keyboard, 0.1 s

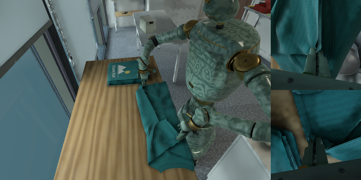R 30 784 919, 0 100 0, 16 0 -99, 3. L 211 779 442, -45 89 -6, 88 46 11, 3. Base. Camera 1617, -3 68 74, 100 4 0

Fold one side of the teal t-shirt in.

R> d1 L> z2
